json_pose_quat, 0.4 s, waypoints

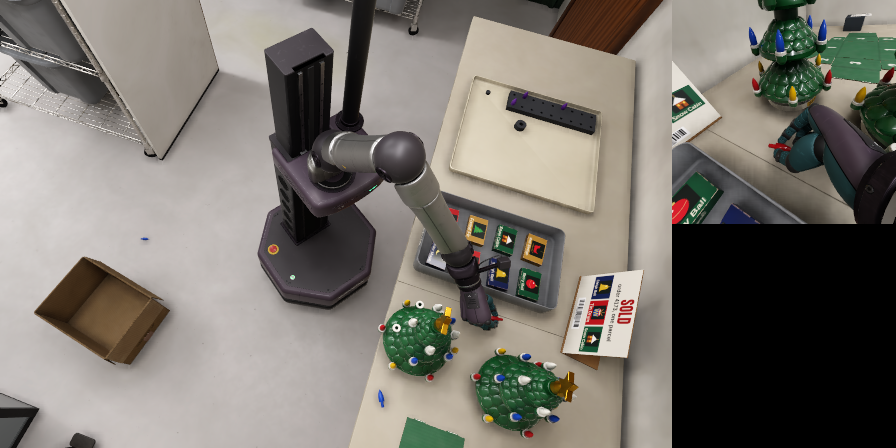R 654 116 877, 48 47 -74, 72 -70 2, 1, tips 15 34 124, 16 57 125, 6 44 71, -10 41 63, -21 39 57. Base. Camera 553 -398 1953, -31 28 -91, 58 81 5
{"arm": {"position": [0.654, 0.116, 0.877], "rotation": [0.134, -0.858, -0.366, -0.334], "gripper": 0.001, "thumb": [0.015, 0.034, 0.124], "index": [0.016, 0.057, 0.125], "middle": [0.006, 0.044, 0.071], "ring": [-0.010, 0.041, 0.063], "little": [-0.021, 0.039, 0.057]}, "base": [0.000, 0.000, 0.000]}

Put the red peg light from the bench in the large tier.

{"arm": {"position": [0.647, 0.113, 0.913], "rotation": [0.051, -0.856, -0.459, -0.230], "gripper": 0.000, "thumb": [0.016, 0.040, 0.122], "index": [0.017, 0.051, 0.123], "middle": [0.006, 0.044, 0.066], "ring": [-0.010, 0.042, 0.059], "little": [-0.021, 0.040, 0.053]}}
